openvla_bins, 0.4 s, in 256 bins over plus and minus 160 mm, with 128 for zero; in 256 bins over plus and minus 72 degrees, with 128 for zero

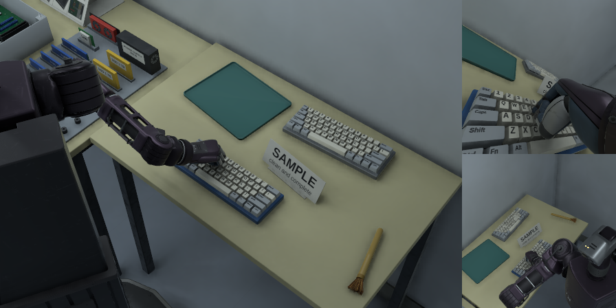R -41 17 1580, 30 46 84, 90 -44 -9, 0, tips 18 37 67, 14 41 105, 5 37 63, -9 33 55, -19 33 50. Base. Camera 1260, -2 -64 -76

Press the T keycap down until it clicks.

139 136 123 128 128 128 0 128 128 128 128 128 128 128 128 128 128 128 128 128 128 128 128 128 128
